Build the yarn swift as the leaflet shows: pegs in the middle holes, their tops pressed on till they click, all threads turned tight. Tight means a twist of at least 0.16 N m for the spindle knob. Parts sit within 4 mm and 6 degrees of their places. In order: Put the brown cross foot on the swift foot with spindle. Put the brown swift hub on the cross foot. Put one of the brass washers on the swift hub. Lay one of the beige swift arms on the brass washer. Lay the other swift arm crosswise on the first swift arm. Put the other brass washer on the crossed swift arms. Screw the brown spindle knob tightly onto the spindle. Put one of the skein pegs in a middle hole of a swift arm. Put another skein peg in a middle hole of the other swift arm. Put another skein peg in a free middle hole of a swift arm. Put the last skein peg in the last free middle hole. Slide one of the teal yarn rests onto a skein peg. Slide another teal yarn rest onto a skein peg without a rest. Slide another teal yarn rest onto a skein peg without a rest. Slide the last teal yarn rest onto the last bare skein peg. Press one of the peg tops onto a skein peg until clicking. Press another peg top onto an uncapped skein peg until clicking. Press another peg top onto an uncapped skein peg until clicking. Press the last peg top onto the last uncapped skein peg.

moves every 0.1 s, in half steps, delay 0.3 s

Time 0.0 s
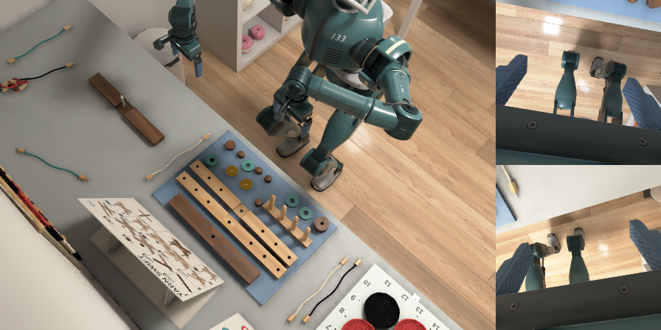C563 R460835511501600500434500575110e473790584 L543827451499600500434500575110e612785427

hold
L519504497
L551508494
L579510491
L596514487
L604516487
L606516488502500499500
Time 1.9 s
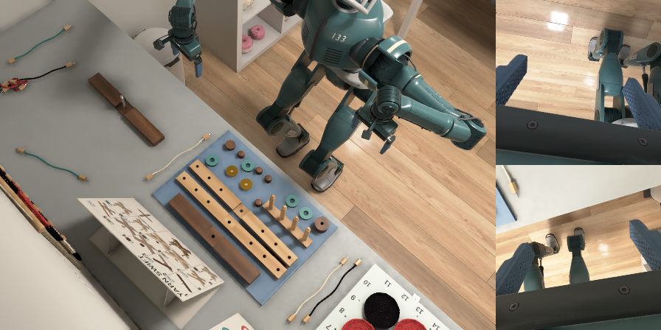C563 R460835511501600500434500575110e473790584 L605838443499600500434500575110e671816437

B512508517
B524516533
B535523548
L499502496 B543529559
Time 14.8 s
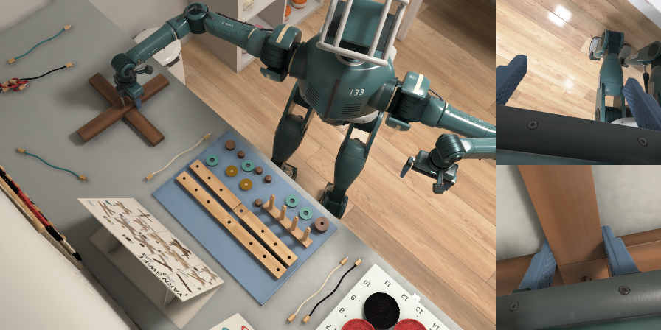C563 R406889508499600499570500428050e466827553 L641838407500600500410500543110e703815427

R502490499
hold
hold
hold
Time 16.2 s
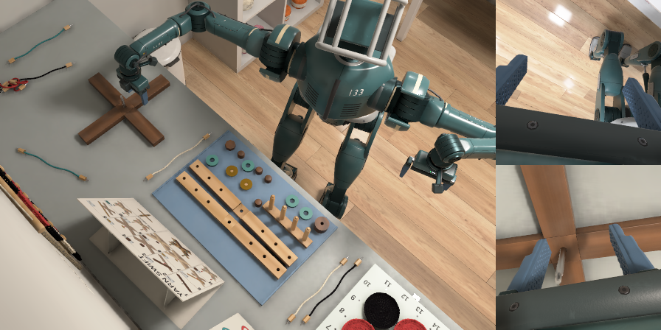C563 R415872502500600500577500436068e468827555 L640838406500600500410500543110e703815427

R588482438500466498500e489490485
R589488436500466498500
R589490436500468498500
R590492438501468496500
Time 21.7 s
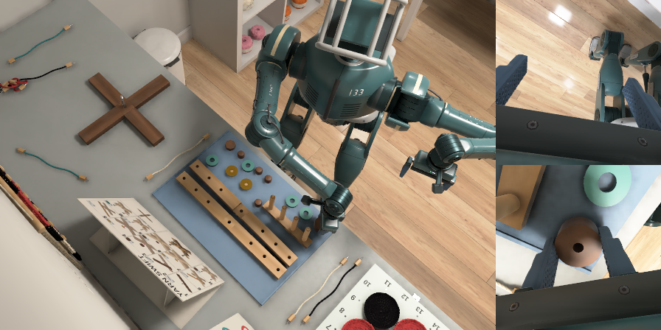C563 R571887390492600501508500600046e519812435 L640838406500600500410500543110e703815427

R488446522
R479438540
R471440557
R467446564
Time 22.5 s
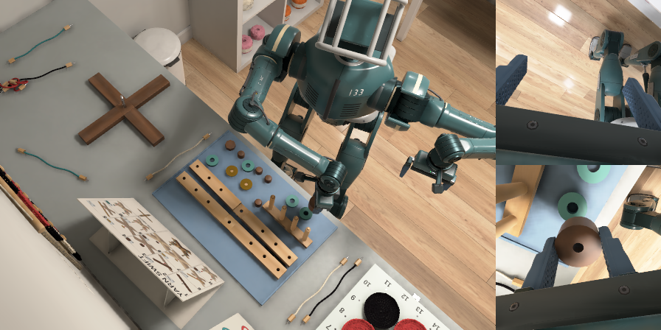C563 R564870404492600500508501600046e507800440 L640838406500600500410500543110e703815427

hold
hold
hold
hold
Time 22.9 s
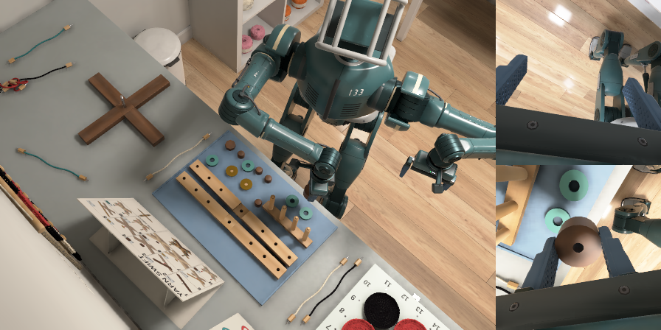C563 R561866410492600501508500600046e500796444 L640838406500600500410500543110e703815427

B499499498
B499497489
B499492472
B499488456
B499486450
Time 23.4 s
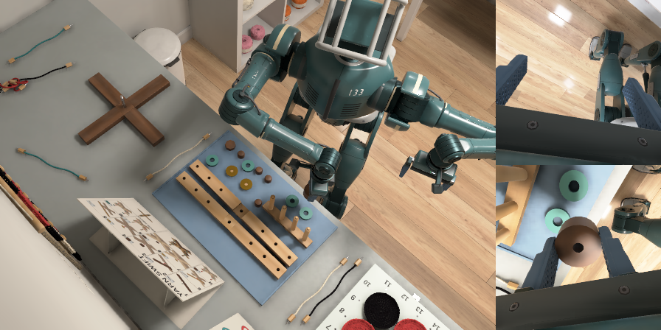C563 R560866411492600501509500600046e499796446 L639838406500600500410500544110e702815426

B499488455
B500492470
hold
hold
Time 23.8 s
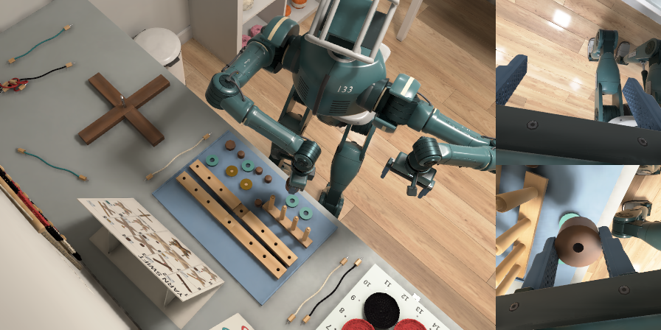C563 R545866417492600502521500598046e491796457 L623837403500600500416500554110e690815416

hold
hold
hold
hold
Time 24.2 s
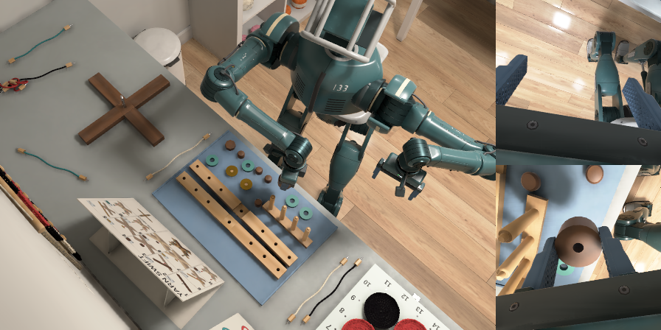C563 R541866419492600502525500597046e487796463 L618838403500600500418500557110e684815412

R471496517
R439492536
R416488547
R406488553
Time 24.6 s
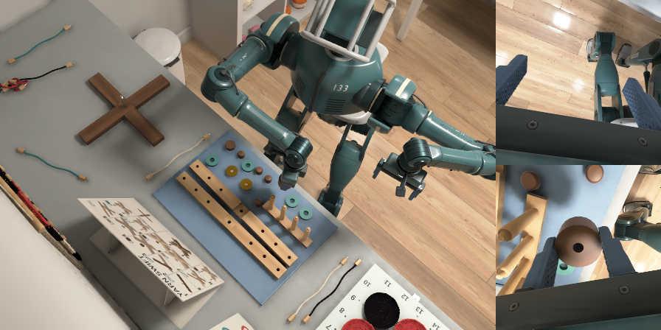C563 R540866420492600502525500597046e487796463 L618838403500600500418500557110e684815412

R405490556
R403490558
R403490556e445494593
R403488556e453498597
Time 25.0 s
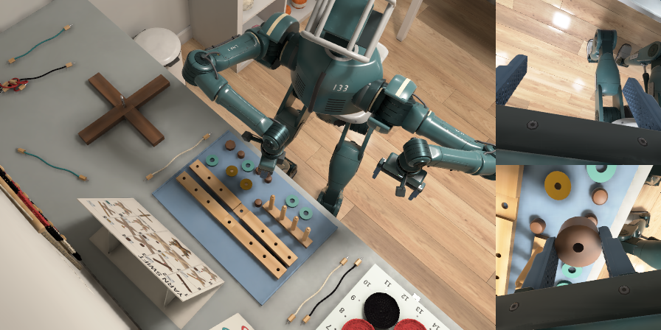C563 R522863430493600502525500597046e473794476 L618838403500600500418500557110e684815412

R403488556
R401490555
R403490556501502502500
R403488556
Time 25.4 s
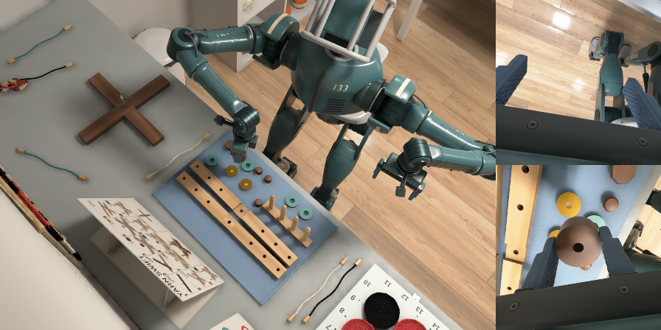C563 R501861443493600502525500597046e460794497 L618838403500600500418500557110e684815412

R403488556e490516596
R403490556e495520592
R403488556e501522587
R403488556
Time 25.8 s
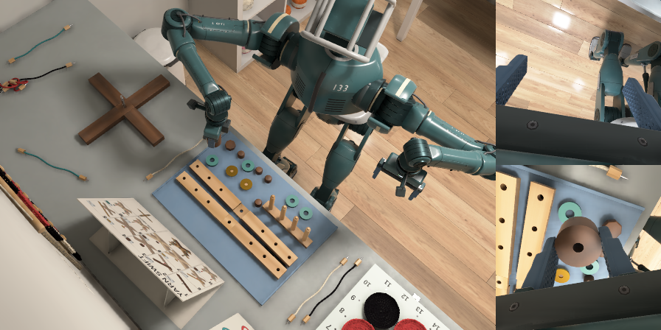C563 R480859455492600502525500597046e454799520 L618838403500600500418500557110e684815412

R401488555
R401490555
R403490556
R403488556
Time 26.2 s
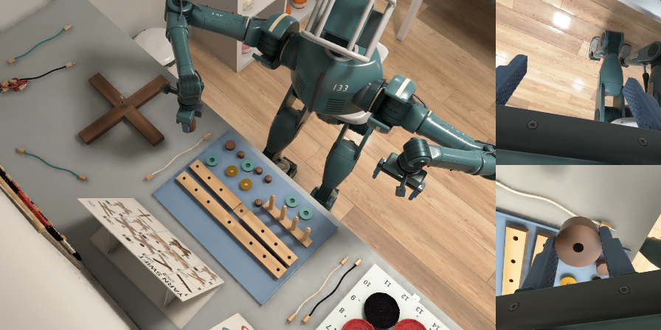C563 R456856469492600502525500597046e454805543 L618838403500600500418500557110e684815412

R404488554
R406490554
R403490556
R403488556
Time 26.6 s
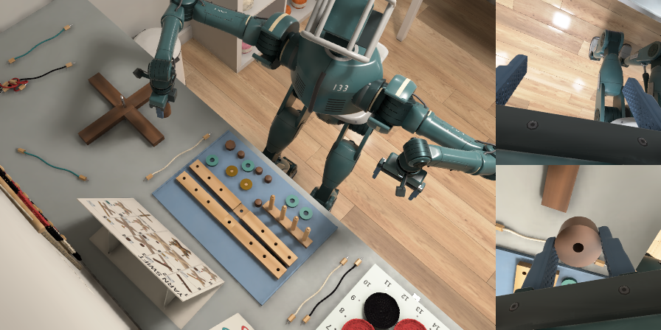C563 R435854481492600502525500597046e457810553 L618838403500600500418500557110e684815412

R404488554501502502500e503492503
R406488553
R414488546
R431492538
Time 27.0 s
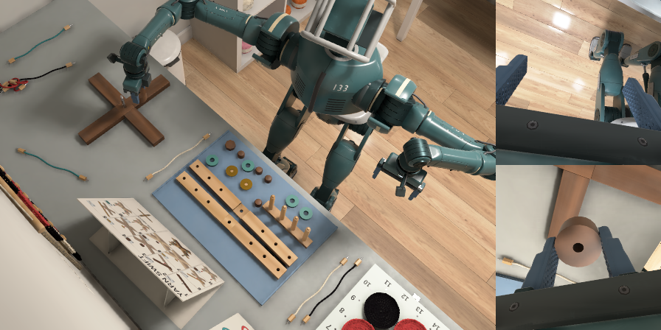C563 R414852494492600502526500597046e458811555 L618838403500600500418500557110e684815412

R460494519
R486496505
hold
R500500498
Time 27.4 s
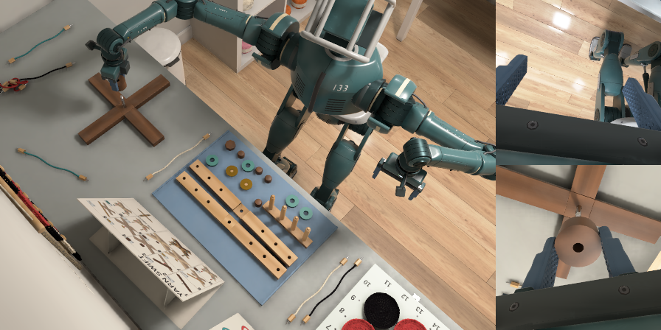C563 R400850502492600502526500597046e457809554 L618838403500600500418500557110e684815412

hold
hold
R501500496
R501500494
hold
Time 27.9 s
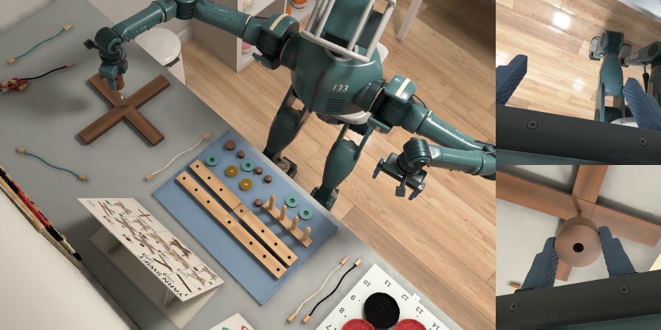C563 R400850502491600502526500597046e457809553 L618838403500600500418500557110e684815412

hold
hold
R498526501
R498548501499500498500
R500552502
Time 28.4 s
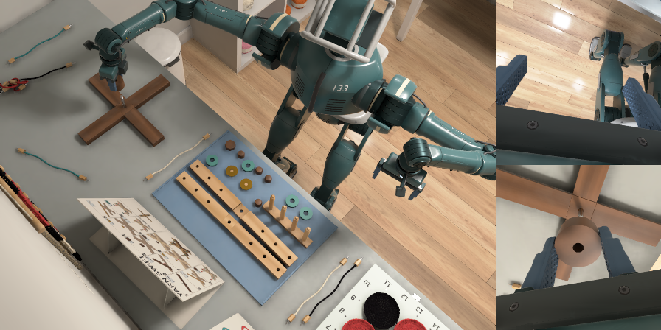C563 R400850501491600502526500597046e457809553 L618838403500600500418500557110e684815412

R500540500
R500532500
R500530500
R500528500
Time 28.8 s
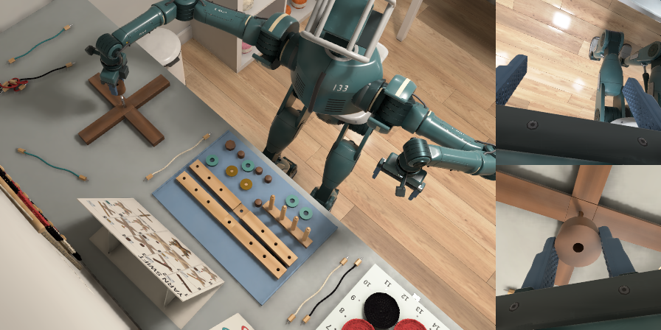C563 R399858502493600502526500597046e457811553 L618838403500600500418500557110e684815412

R500530500
R500544500
R500558500
R500564500
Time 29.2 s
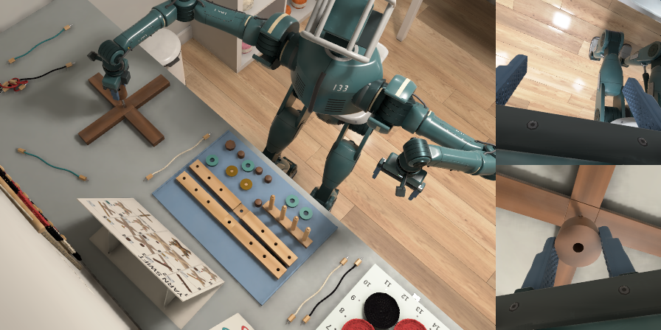C563 R399865501492600502526500597046e457812554 L618838403500600500418500557110e684815412

R500562500
R500548500
R500530500
R500516500
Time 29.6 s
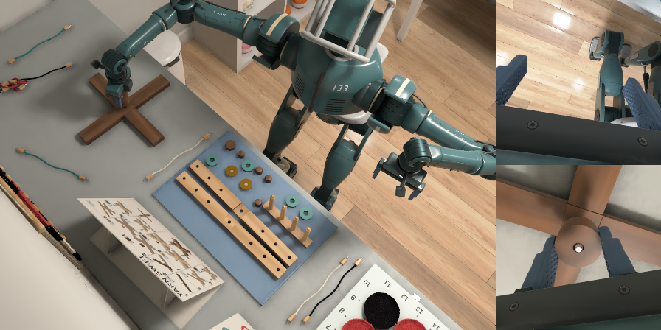C563 R399876502492600502526500596046e457814554 L618838403500600500418500557110e684815412

hold
hold
R500504500500500500518
hold
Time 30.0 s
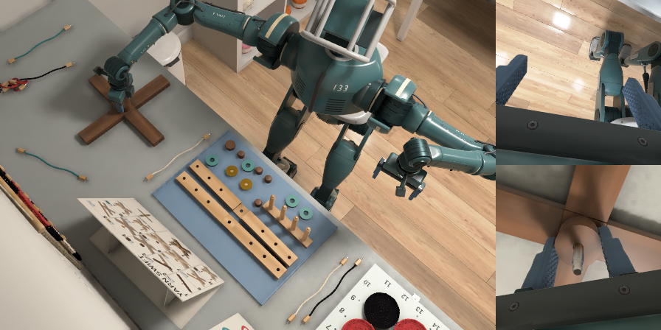C563 R399883502492600502526500596046e456815553 L618838403500600500418500557110e684815412

hold
R500500500
R500494498
R508470494
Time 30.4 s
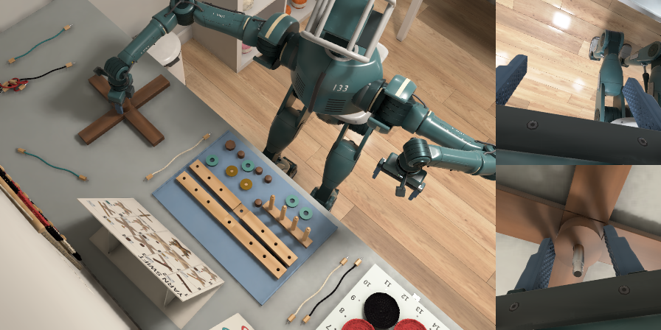C563 R399884501492600502526500596061e456815553 L618838403500600500418500557110e684815412

R522446487
R549446471
R574462453500500498500
R587484444e502492500
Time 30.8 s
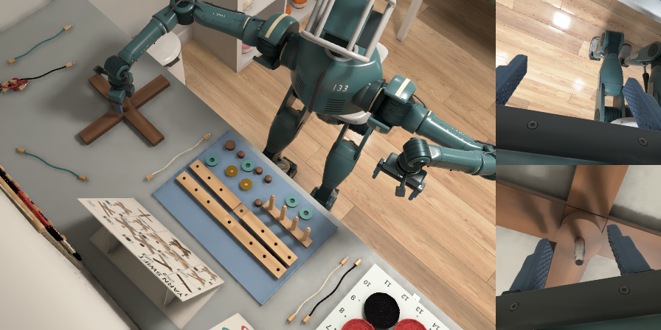C563 R401880501492600502526500597064e456815553 L618838403500600500418500557110e684815412

R591500441499500496500e498492493
R591508441e495492486
R591512441e493492480
R591512441499500498500
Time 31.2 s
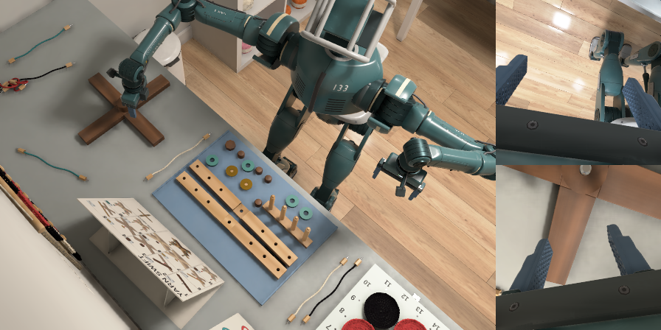C563 R419873489493600502526500596064e457814555 L618838403500600500418500557110e684815412

R591512441
R591512441499500496500
R591510441
R593510441e488486443
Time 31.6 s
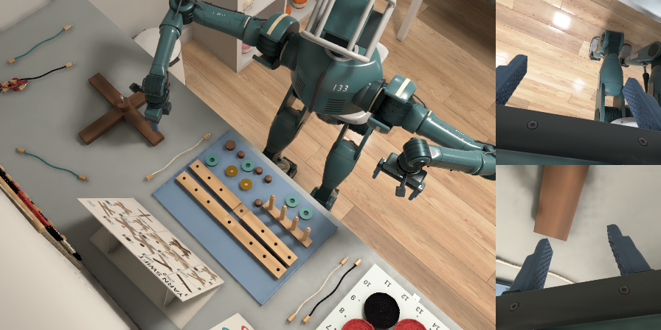C563 R437875478494600501526500596064e456812551 L618838403500600500418500557110e684815412

R593512441499500498500e490482435
R591512441e492486426
R591512441499498496500e495490422
R591510441e501488416
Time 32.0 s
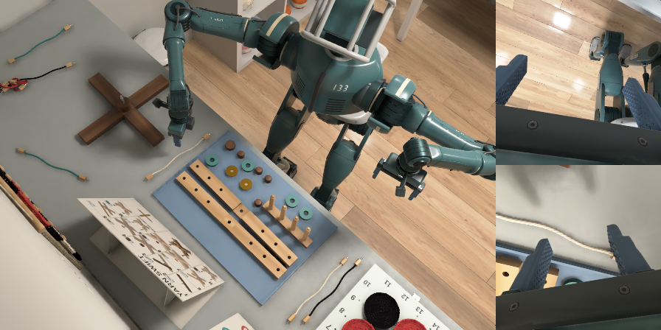C563 R456878465496600501526500596064e453810540 L618837403500600500418500557110e684815412

R591510443499500498500
R591510443499500498500
R591512443497500495500
R579510448
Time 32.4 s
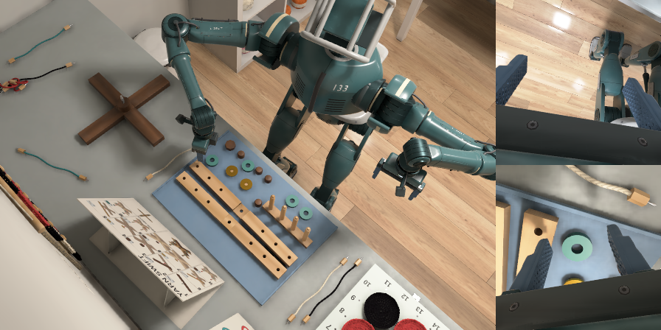C563 R476880452498600501526500597064e452807522 L618838403500600500418500557110e684815412

R564508459
R535504476
R512502493
hold
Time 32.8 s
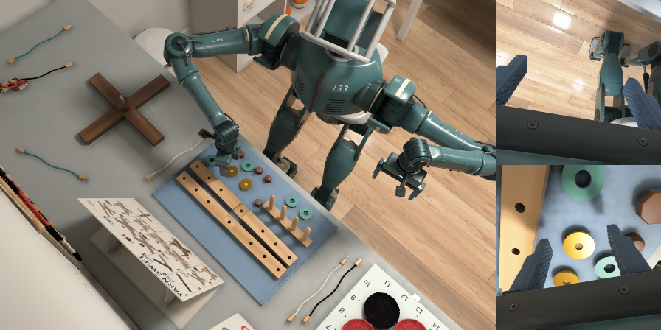C563 R494882440499600500526500597064e455807503 L618838403500600500418500557110e684815412

hold
hold
hold
R500500502
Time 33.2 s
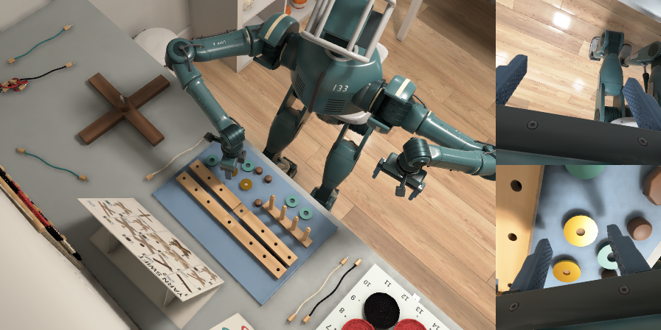C563 R497883438500600500526500597064e457808498 L618838403500600500418500557110e684815412

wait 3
R500512502500500500494
R501524502
R501528502e502508492
R502522500e501502494
R502514500
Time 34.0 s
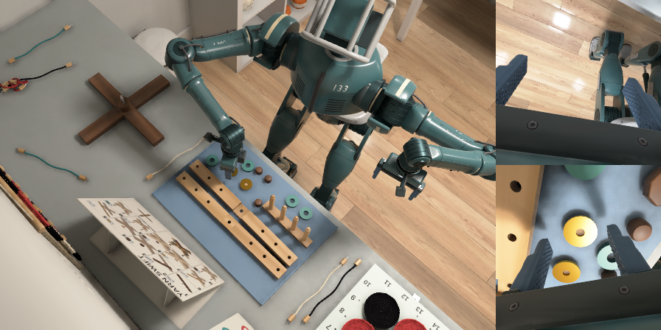C563 R497884439500600500526500597060e456808498 L618838403500600500418500557110e684815412

hold
hold
hold
R500500500500500498473
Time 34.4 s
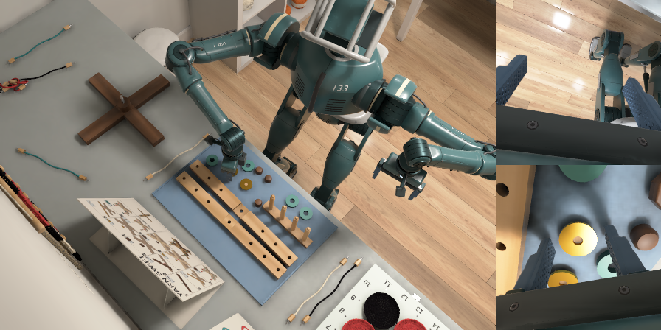C563 R498889439500600500526500597058e457809497 L618838403500600500418500557110e684815412

hold
R500500500500500500500
hold
hold
hold
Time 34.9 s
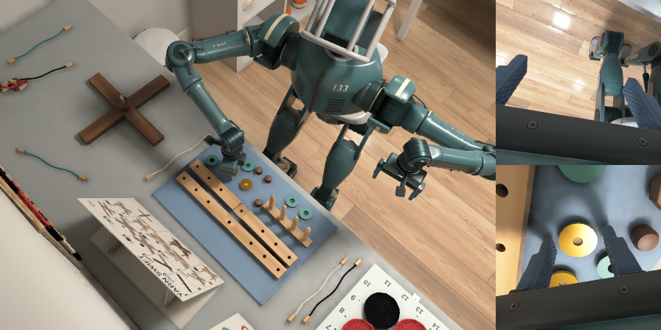C563 R498889439501600500526500597049e456810498 L618838403500600500418500557110e684815412

R493484504
R481456512
R461444525
R436450541
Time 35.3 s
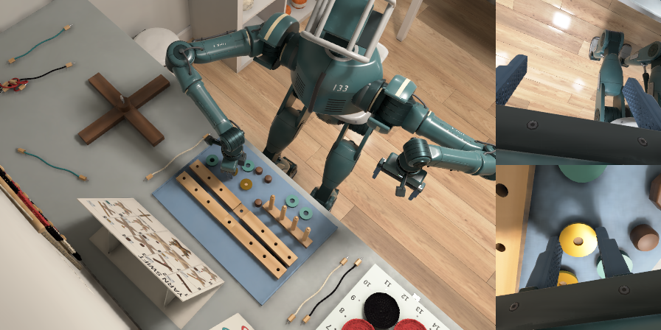C563 R498889439500600500526500597040e457810497 L618838403500600500418500557110e684815412

R419462552
R413472556
R409476557e493500593
R409478557e498504588
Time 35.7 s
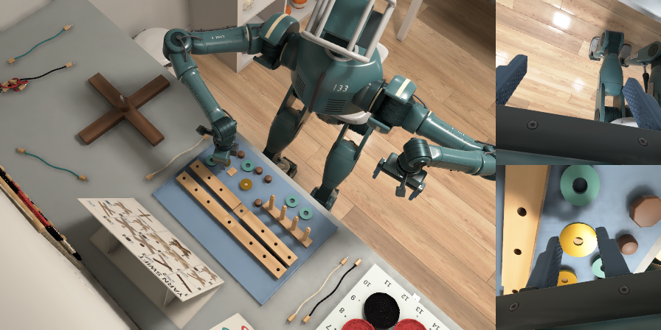C563 R489879444500600499526501597040e454806509 L618838403500600500418500557110e684815412

R409478559501502502500e504506583
R409478557
R409478557
R411478558
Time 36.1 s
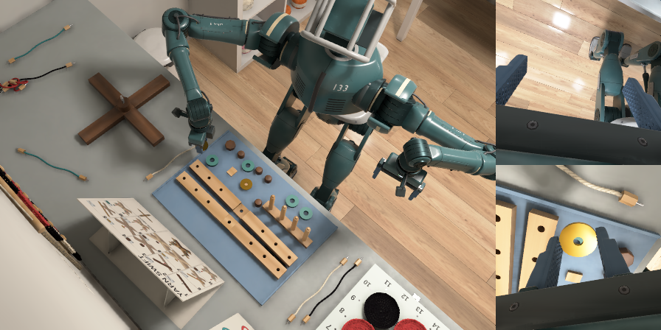C563 R470873457501600499526501597040e452807529 L618837403500600500418500557110e684815412

R409478557
R409478557
R409478557
R409478557
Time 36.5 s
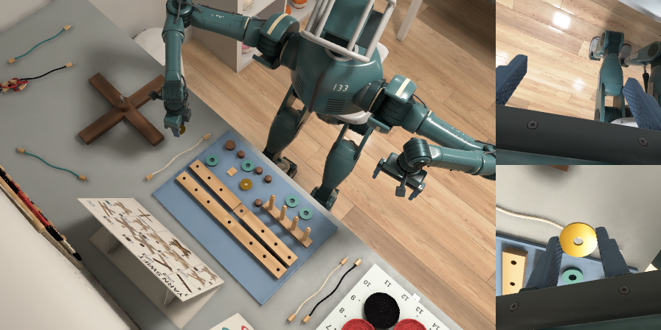C563 R450868470500600499526501596040e454809545 L618838403500600500418500557110e684815412

R412478556
R411478558
R410478555
R409478557e501488496
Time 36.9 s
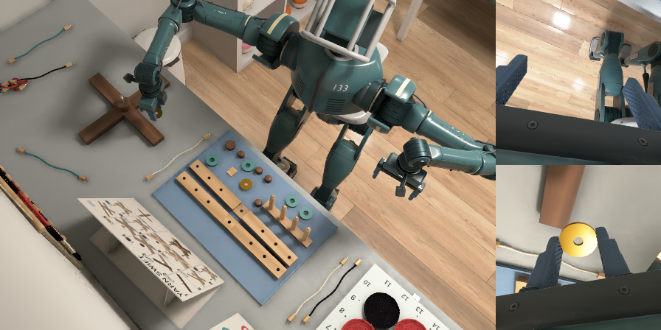C563 R431863482500600499526501596040e457812553 L618838403500600500418500557110e684815412

R417480551502502500500
R427480545
R451488531
R478494513
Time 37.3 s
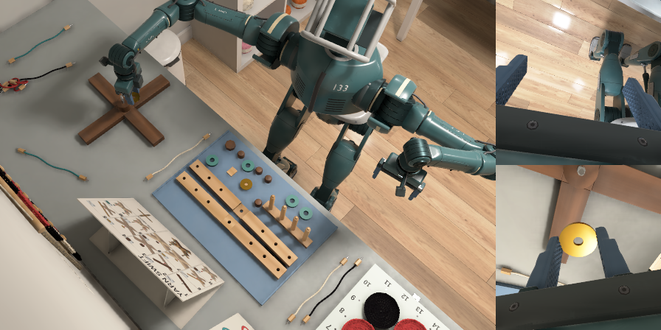C563 R411859495500600499526501596040e457811554 L618838403500600500418500557110e684815412

hold
hold
hold
hold
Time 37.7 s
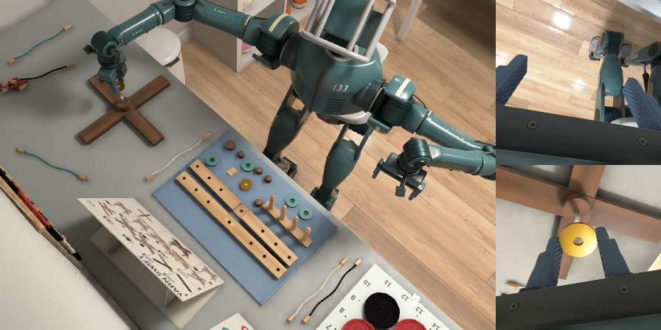C563 R400856502500600500527500596040e456810551 L618838403500600500418500557110e684815412

hold
R500500498
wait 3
R498524500
R499548498498500500500
R498550500
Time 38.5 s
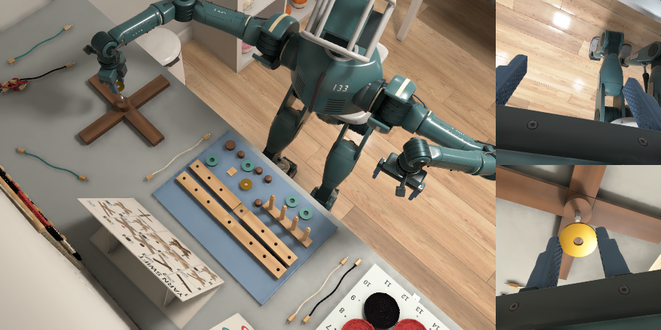C563 R400856502500600500527500596040e456810551 L618838403500600500418500557110e684815412

R500536500
R500532500
R500534500
R500544502
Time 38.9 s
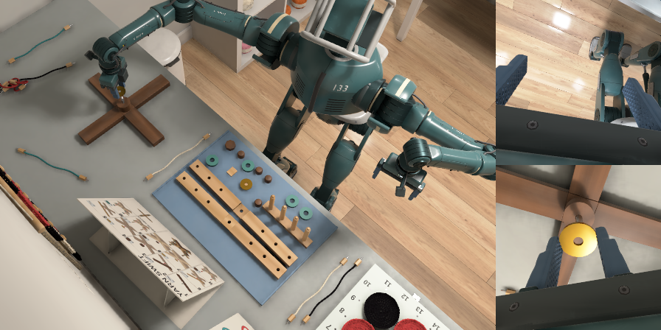C563 R400863501500600499527501596040e456811552 L618838403500600500418500557110e684815412

R500554500
R500546500
R500532500
R500518500
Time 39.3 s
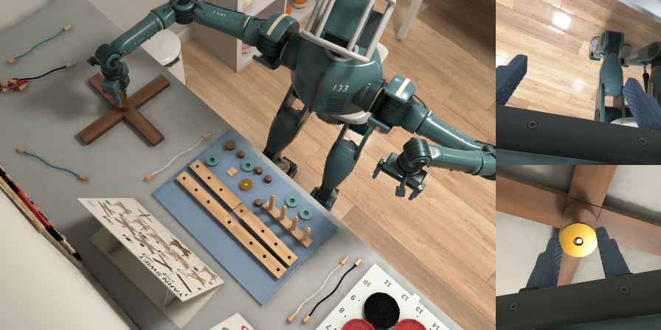C563 R400872501500600499527501596040e456813552 L618838403500600500418500557110e684815412

hold
hold
R500504500500500498518
hold
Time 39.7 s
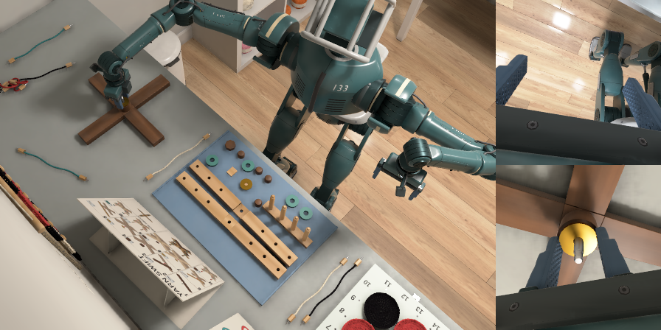C563 R400879501500600499527501596040e456814551 L618838403500600500418500557110e684815412

hold
hold
R502498500
R514476487
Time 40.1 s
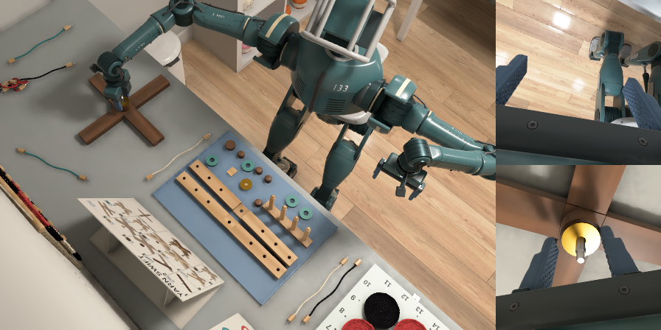C563 R400879501501600499527501596054e455814551 L618838403500600500418500557110e684815412

R530458472500504502500
R552468451500508502500
R571488433500510500500
R579502425500512498500e496490484
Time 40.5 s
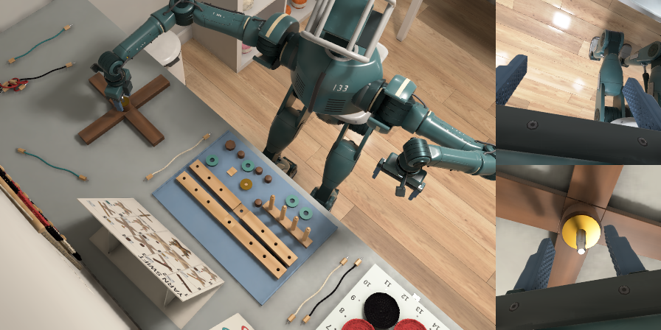C563 R402876499501600499528500596058e456814551 L618838403500600500418500557110e684815412

R583506424500512498500e493488478
R583506424498512500500e492490473
R581508426498512500500e490490465
R581506426500512500500
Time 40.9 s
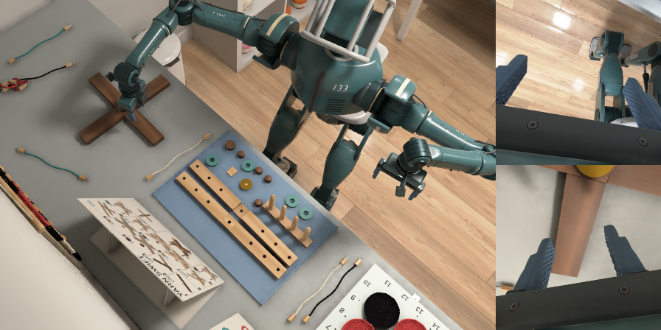C563 R417874485500600500536500593058e456813550 L618837403500600500418500557110e684815412

R581506426500512498500
R583506424499510498500
R581506424498510500500
R581506426500512500500e495486429
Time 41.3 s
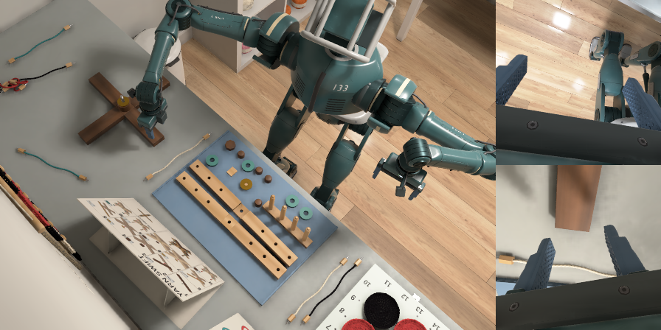C563 R435875469500600500544500590058e453810543 L618838403500600500418500557110e684815412

R581506426500512500500e499484421
R581506424498512500500e504486420
R581506426498512500500
R581506424500512500500
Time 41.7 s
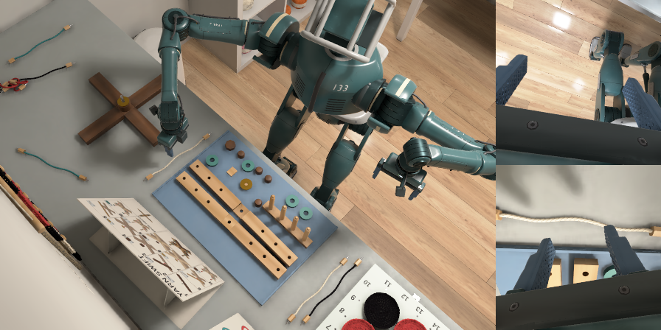C563 R452877453500600500551500586058e452808529 L618838403500600500418500557110e684815412

R581506424500512500500
R581506426498512500500
R580506428498510500500
R581506426500510500500e539498411
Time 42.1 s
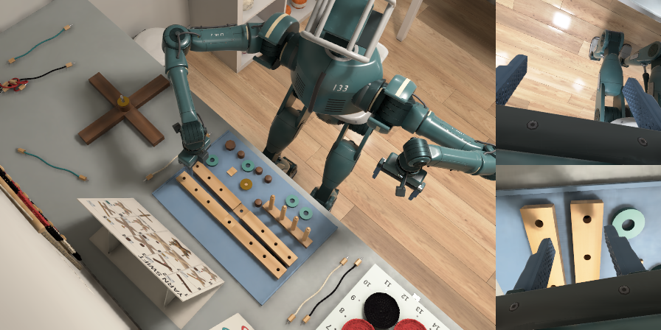C563 R470878436500600500559500581058e453806510 L618838403500600500418500557110e684815412

R581506426500512500500e547496411
R583506424498512500500
R578506427498510500500
R568504435498510500500
